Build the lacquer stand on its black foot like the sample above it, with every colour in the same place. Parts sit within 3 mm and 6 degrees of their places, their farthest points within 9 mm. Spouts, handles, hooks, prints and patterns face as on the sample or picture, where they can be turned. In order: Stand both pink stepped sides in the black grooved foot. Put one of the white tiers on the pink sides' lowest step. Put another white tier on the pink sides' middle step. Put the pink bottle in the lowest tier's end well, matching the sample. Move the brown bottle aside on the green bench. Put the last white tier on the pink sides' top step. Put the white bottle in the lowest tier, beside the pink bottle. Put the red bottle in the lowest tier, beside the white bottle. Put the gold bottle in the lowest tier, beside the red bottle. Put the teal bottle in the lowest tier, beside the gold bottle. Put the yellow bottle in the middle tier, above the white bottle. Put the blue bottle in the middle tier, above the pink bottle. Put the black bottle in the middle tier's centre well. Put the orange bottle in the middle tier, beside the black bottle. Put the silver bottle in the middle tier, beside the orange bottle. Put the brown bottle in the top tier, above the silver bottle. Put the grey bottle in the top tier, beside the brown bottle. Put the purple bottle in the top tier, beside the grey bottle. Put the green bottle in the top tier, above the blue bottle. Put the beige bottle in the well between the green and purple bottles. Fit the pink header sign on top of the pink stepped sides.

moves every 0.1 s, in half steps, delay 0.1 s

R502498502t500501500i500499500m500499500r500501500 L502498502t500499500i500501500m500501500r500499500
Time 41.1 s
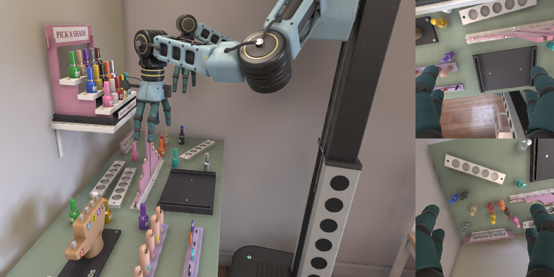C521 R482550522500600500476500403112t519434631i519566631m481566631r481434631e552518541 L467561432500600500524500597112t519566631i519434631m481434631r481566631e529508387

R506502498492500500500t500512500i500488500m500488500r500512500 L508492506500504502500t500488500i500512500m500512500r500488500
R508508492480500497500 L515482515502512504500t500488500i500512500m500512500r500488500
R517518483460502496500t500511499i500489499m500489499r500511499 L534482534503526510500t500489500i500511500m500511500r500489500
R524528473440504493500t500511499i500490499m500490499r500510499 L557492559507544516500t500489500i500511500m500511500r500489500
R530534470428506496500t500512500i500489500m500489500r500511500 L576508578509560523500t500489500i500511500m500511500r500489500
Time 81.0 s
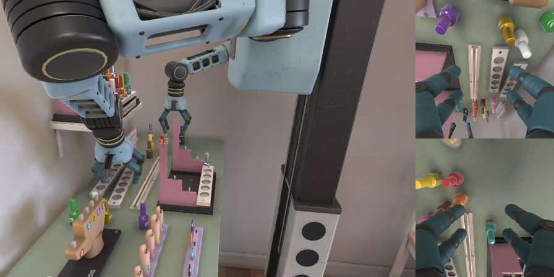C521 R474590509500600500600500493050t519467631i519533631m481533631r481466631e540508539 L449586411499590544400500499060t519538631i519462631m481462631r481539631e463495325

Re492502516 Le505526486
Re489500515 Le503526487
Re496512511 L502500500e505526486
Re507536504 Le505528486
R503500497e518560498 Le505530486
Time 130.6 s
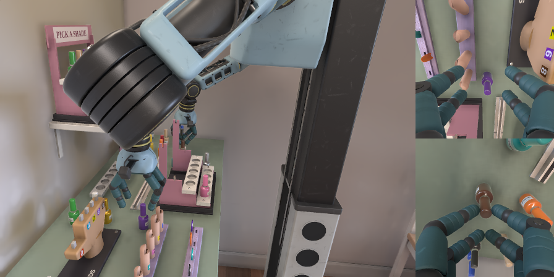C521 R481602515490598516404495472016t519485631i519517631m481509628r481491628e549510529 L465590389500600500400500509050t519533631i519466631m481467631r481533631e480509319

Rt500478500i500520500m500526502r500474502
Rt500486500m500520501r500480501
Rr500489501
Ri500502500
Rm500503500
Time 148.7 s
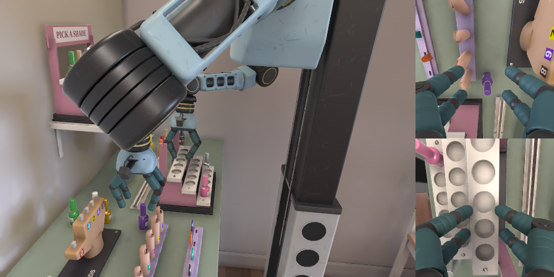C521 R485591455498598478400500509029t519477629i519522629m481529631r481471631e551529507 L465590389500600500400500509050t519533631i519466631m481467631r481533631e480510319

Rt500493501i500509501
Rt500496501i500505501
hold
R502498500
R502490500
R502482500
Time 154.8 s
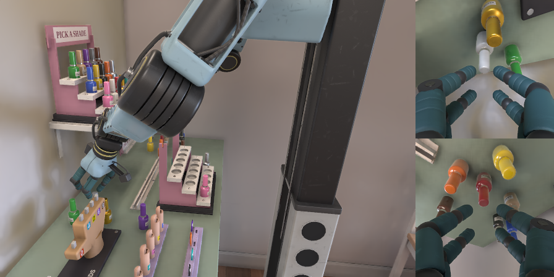C521 R463596524529594518447500585029t519478631i519523631m481522631r481478631e519518509 L427599413457588520457500410018t519517631i519483631m481483630r481518630e486516343

L502504500500498498500t500498501i500499501m500502501r500498501
L501500498t500502500i500498500m500503500r500496500
L501496498500500500500t500495498i500509497m500507497r500493497
L502478493t500486494i500523490m500519491r500481491
L501456485498504500500t500478490i500532482m500528484r500473484
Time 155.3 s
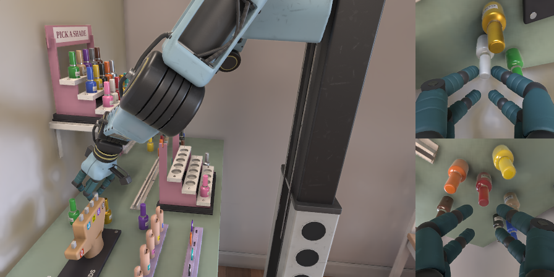C521 R463596524529594518447500585029t519478631i519523631m481522631r481478631e519518509 L427600413458588520458500409013t519515631i519486631m481488630r481512630e486516344

L497428462499510502500t500479489i500531481r500477485
L492406434499516502500t500480490i500529483m500520488r500480488
L490394408499524502500t500481491i500528484m500518489r500481489
L491388395499528504500t500482492i500527485m500517490r500482490
L498388389499534504500t500483492i500526485r500483490
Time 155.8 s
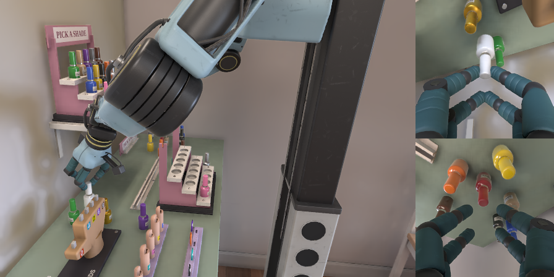C521 R463596524529594518447500585029t519478631i519523631m481522631r481478631e519518509 L426587405458588522451499413008t519512630i519488630m481495627r481505627e485511331

L510386395499540504500i500526486m500516491r500483491
L537388415499552502500t500484493i500525487r500484491
L567398443499560502500m500515491
L599420484500566502500
L623446524500568500500
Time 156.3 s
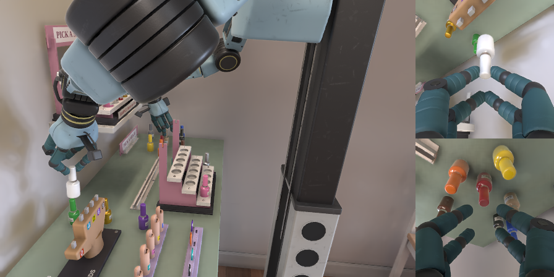C521 R463596523529594518447500585029t519478631i519523631m481522631r481478631e519518509 L429565387464587533428496431008t519513630i519488630m481495627r481506628e488492307

L633472557501564498500i500524487m500515492r500485492
L636492578499560496500
L635506591499554496500t500485493m500514492
L632514598499550496500i500524488r500486492
L631516600501548498500
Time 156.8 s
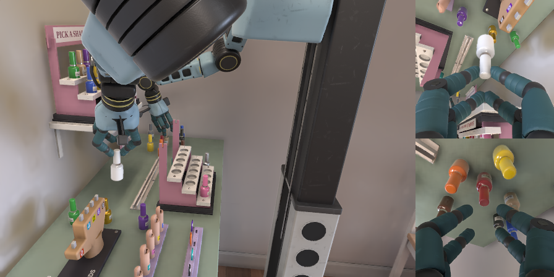C521 R463596523529594518447500585029t519478631i519523631m481522631r481478631e519518509 L457559399483588545405496470008t519513630i519488630m481495628r481506628e490491305

L629518601501546498500
L627516601500548498500
L625514602499548496500
L625510602499552496500
L623504600499556496500
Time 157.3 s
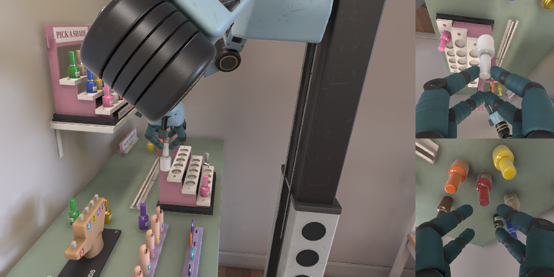C521 R463596523529594518447500585029t519478631i519523631m481522631r481478631e519518509 L480563417498588547400498499008t519513630i519488631m481495628r481506628e487501316

L616494598500560498500
L603484588500562498500
L578482568500558498500
L550492548500550498500
L529532528500538498500
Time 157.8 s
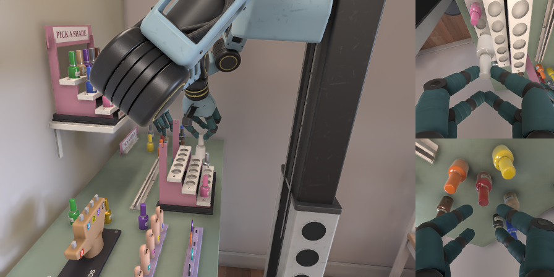C521 R463596524529594518447500585029t519478631i519523631m481522631r481478631e519518509 L504562437519588543409500542008t519513630i519488631m481495628r481506628e478510340

L516578515500526500500
L510614506500516500500
L506628501500510500500
L504614499
L501588498
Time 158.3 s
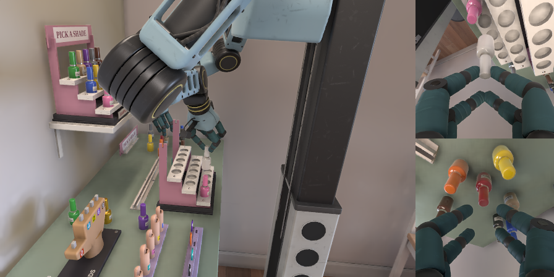C521 R463596524529594518447500585029t519478631i519523631m481522631r481478631e519518509 L507576440527588538417501556008t519513630i519488631m481495628r481506628e480512345

L501554496
hold
hold
hold
hold
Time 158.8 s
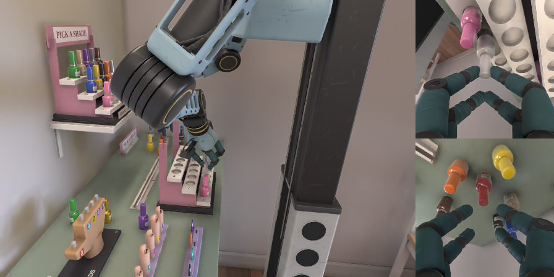C521 R463596524529594518447500585029t519478631i519523631m481522631r481478631e519518509 L507588440527588538417501556008t519513630i519488631m481495628r481506628e482515347

hold
L501508498
L501516496
L503524495
L503526495
hold
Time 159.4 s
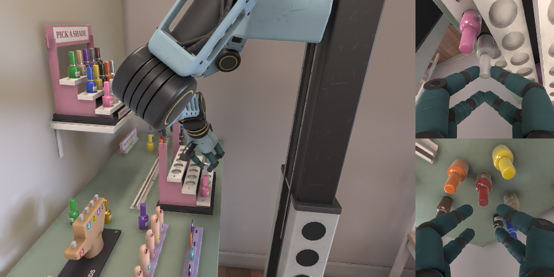C521 R463596524529594518447500585029t519478631i519523631m481522631r481478631e519518509 L507590440527588538417501556008t519513630i519488631m481495628r481506628e483515348

L501510498
hold
hold
hold
hold
R501516496t500506500i500493500m500494500r500506500 Lt500489495i500519491m500511494r500489494
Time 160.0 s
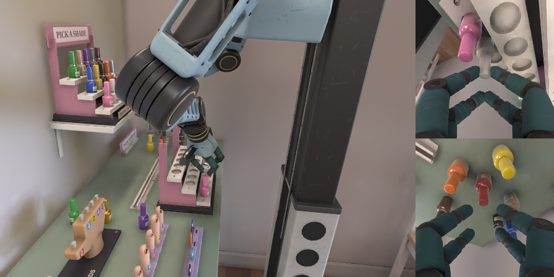C521 R463596524529594518447500585029t519478631i519523631m481522631r481478631e519518509 L507593440527588538417501556008t519513630i519488631m481495628r481506628e483516348

R503530495500500502500t500504500i500496499m500496499r500503499 Lt500496498i500507497m500504498r500496498
R503532495t500509497i500484495m500485495r500515495 Lt500501500i500499500m500499500r500501500
R501522496t500505500i500495500m500495500r500504500 Lt500503500i500497500m500497500r500503500
Ri500497501 Lt500505500i500495500m500495500r500505500
Rt500496501i500504501m500500502r500500502 L502496500t500509501i500491500m500489502r500511502
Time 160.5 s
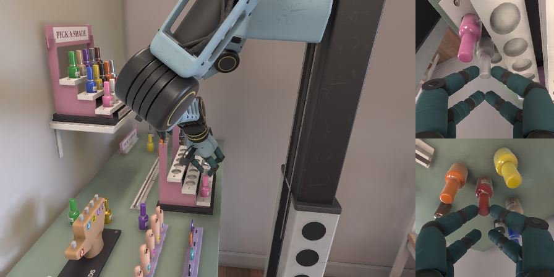C521 R463601523529594518447500585012t519485631i519514631m481513630r481486630e518518508 L507593440527588538417501556015t519516630i519485631m481492628r481509628e483516348

Ri500503500m500498501r500502501 L501480498t500506500m500488502r500512502
R502496500t500505498i500493497m500494498r500505498 L500462492t500503500i500495500m500490502r500510502
R502478500t500516494i500478491m500482491r500518491 L490452465
R504454499500498500500t500503501i500497501m500500501r500501501 L477456431498498500500m500496501
R509420494500490500500t500503499i500494498m500496499r500504499 L462472394498496500500r500502501
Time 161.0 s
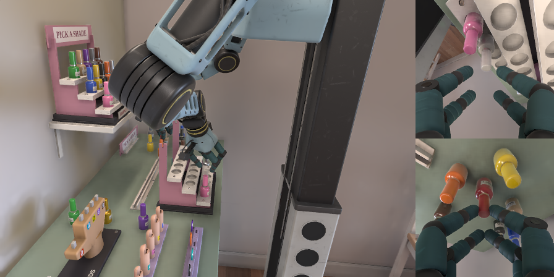C521 R463599523528594518446500584010t519486630i519513630m481506628r481493628e519518508 L505586436526589538417500556028t519522631i519478631m481479630r481521630e481513343

R518396488500480500500t500512495i500481490m500484492r500515493 L450488368498492500500
R531394476500460500500t500519490i500471482m500474483r500525484 L436500355499492502500
R547410464500438500500t500516492i500475485m500479486r500521487 L424506356499490502500
R563438452500418500500i500475487m500479488r500521488 L400508376500490502500
R572464440498402500500i500476487m500480488r500520488 L380508401500488500500
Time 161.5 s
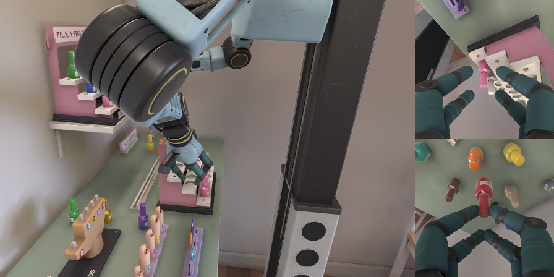C521 R468582520522594525428499569008t519487630i519511630m481505628r481494628e528515515 L494586411523589539414500552028t519522631i519478631m481478631r481522631e482504324

R578480430498396499500 L359506443502488500500
R578490422498392499500t500515493m500480488r500520489e562440553 L346504484500486502500
R580492413498394499500 L338506512497484505500
R580494407498396499500 L338510527491482506500
R579496401498398499500 L345518533485478508500
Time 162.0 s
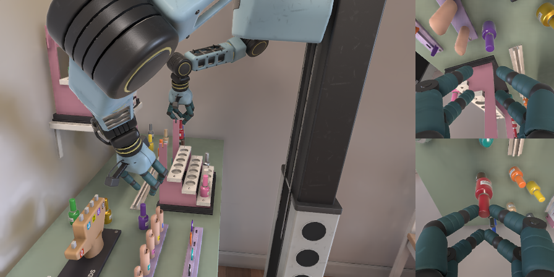C521 R482578506500594533400498505008t519487630i519512630m481505629r481494629e543505525 L464587404519589540410500544028t519522631i519478631m481478631r481522631e478497320

R580496395500400500500 L360528534481478509500
R579496391500402500500 L397540527483482506500
R578496387500404502500t500514494i500477488m500481489r500519489 L436544517487488505500
R573496384500402502500 L469536507
R566494381499400502500
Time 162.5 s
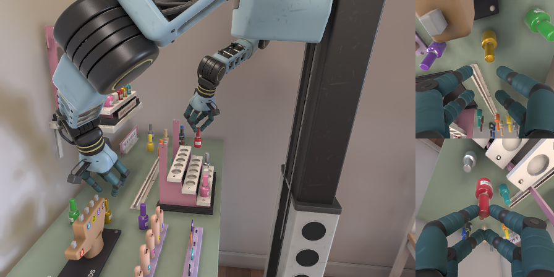C521 R496577485479594526420499440008t519487630i519512630m481505629r481494629e548499529 L441594409512594533406501533028t519522631i519478631m481478631r481522631e471500337

R555490380500398500500r500518490
R545488380500394500500 L502502500
R528484384500390500500
R513484390500386500500
R497488400502390501500
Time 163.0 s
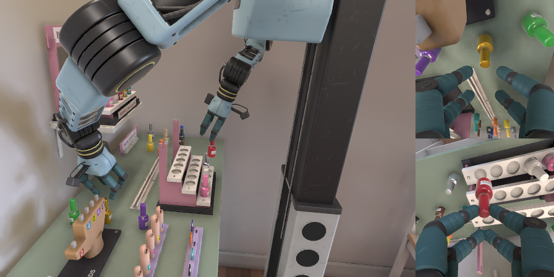C521 R505575461466594506480499402008t519487630i519512630m481505629r481494629e550502526 L440596409511594532405500532028t519522631i519478631m481478631r481522631e471501339

R485502413502398501500
R482538432502420501500
R482572453502442500500
R489582472500464500500
R495574487
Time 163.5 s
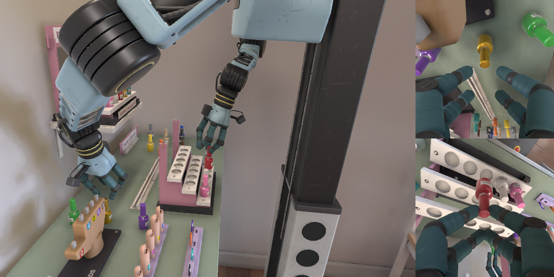C521 R503581445468594487539501408008t519487630i519512630m481505629r481494629e544508523 L440596409511594532405500532028t519522631i519478631m481478631r481522631e471501339

R499548496
hold
hold
hold
hold
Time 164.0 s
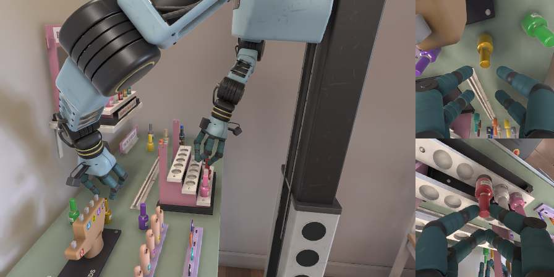C521 R502589444469594485544500410008t519487630i519512630m481505629r481494629e542511520 L440596409511594532405500532028t519522631i519478631m481478631r481522631e471501339

hold
R502508500
R501514498500502500500
R501522498
R501524498
R502518500
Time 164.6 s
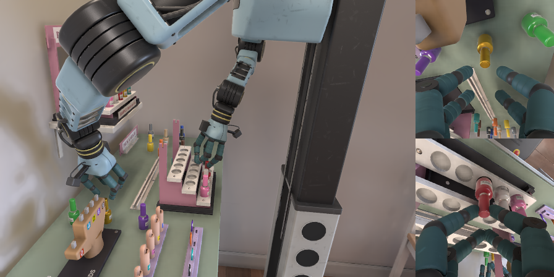C521 R502592444469594485543500410008t519487630i519512630m481505629r481494629e542512519 L440596409511594532405500532028t519522631i519478631m481478631r481522631e471501339

hold
hold
hold
Rt500510496i500483492m500486493r500514493 L502516500t500495500i500506500m500505500r500494500
R502502500t500504499i500494498m500495498r500505498 L500532500t500489500i500511500m500511500r500489500
Rt500499500i500501500m500501500r500499500 L500534500t500497500i500503499m500503499r500497499
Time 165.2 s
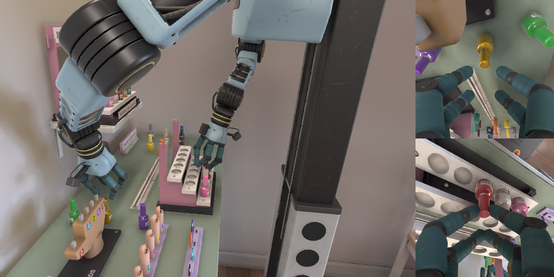C521 R502593444469594485543500410008t518487630i519512630m481505629r481494629e542512519 L440596409511594532405500532026t519521631i519479631m481479631r481521631e471502340

Rt500497500i500503500m500503500r500497500 L500524500t500492497i500515495m500514495r500485495
Rt500495500i500505500m500505500r500495500 Lt500496500i500504500m500504500r500496500
R502496500t500491500i500509500m500513501r500488501 Lt500500501i500497501m500501501
R502480500t500494501m500513502r500488502 Li500500501
R501462504m500510501r500490501 L502498500t500493496i500516493m500511495r500488494
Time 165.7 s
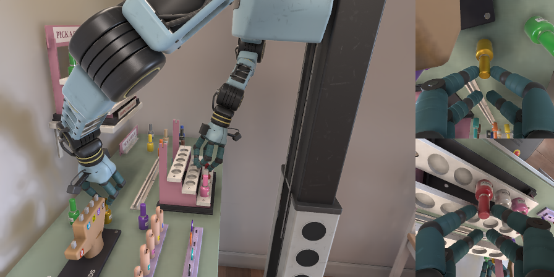C521 R502593444469594485543500410020t518481630i519517630m481511630r481488630e542512519 L440601409511594532405500532012t519514631i519485631m481489630r481510630e472504343

R498456527503500495500i500502501m500506501 L504478499t500482491i500529485m500525486r500474485e490484486
R498460558504500491500 L508454498t500480490i500530483m500527484r500473483
R492474596507500486500 L521424495502500500500m500522487r500478486
R488486628510500481500 L541402490503502497500i500528484
R486494647511500479500 L572396485505504495500t500482491
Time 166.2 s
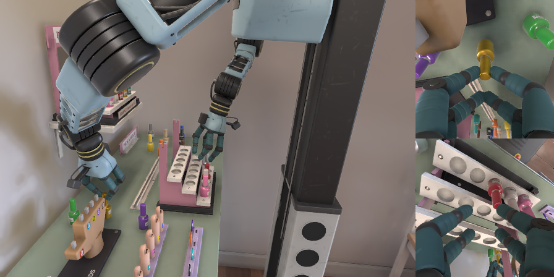C521 R501586454474596488543500410029t518477631i519522631m481522631r481478631e540502529 L442594409511594533405500532008t519512630i519488630m481494628r481504628e470499335

R484498656513500476500 L602402480504506493500m500521487r500479487
R484500658513500476500 L626414478504506491500
R484500658512502474500 L639426481506508490500e530468427
R484500654511502477500 L649436495506510490500e526478446
R485502643511502479500 L652442515504510491500
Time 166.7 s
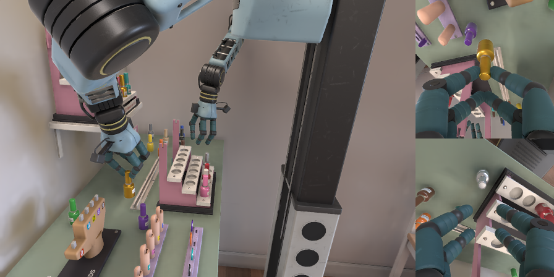C521 R499586483488599495543500410029t518477631i519522631m481522631r481478631e536486538 L460577406515593535406502535008t519512630i519488630m481494628r481505628e474492321

R489514610508500484500 L647452545502512493500t500483492i500527485m500520488
R493524574505500488500 L635462573501512496500
R497522540 L615476602500514500500
L597486623497512503500
L580494637498512507500
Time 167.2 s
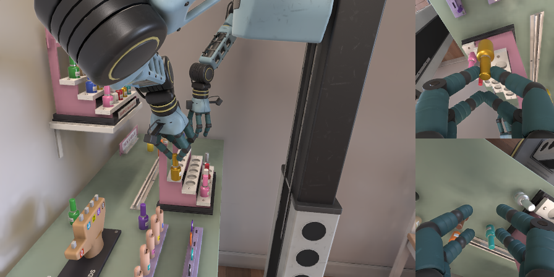C521 R497589504499600499543500410029t518477631i519522631m481522631r481478631e534479541 L487568415521592534409504542008t519512630i519488630m481494628r481505628e474495323

L570494646496512507500
R501500498 L564490647498514509500
L561482642498514509500
L554476621499514506500
L543478595501512504500
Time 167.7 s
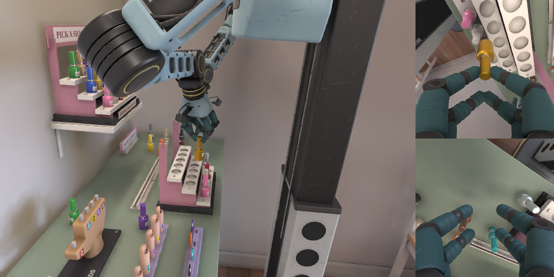C521 R497590505500600500543500410029t518477631i519522631m481522631r481478631e534479541 L502567444519594530414502551008t519512630i519488630m481494628r481505628e471505354

L532512564501510504500
L522556540
L514598523502504501500
L509620512
L505612503
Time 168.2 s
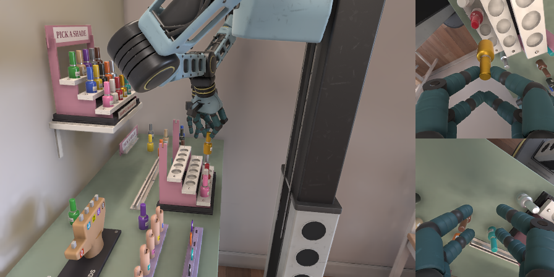C521 R497590504500600500543500410029t518477631i519522631m481522631r481478631e534479541 L508572458519594528417500556008t519512630i519488630m481494628r481505628e475508370

L503590497
L501554496
hold
L501510496
hold
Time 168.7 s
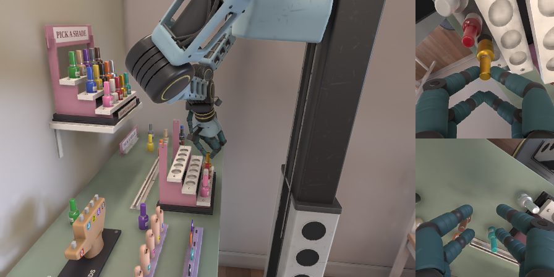C521 R497590505500600500543500410029t518477631i519522631m481522631r481478631e534479541 L508589459519594528417500556008t519512630i519488630m481494628r481505628e481512373

hold
hold
hold
L501508498
L503516495
L503524495
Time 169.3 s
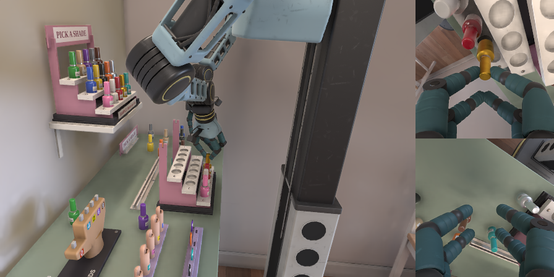C521 R497590505500600500543500410029t518477631i519522631m481522631r481478631e534479541 L508589459519594529417500556008t519512630i519488630m481494628r481505628e481512372

L501526496
L501518498
hold
hold
hold
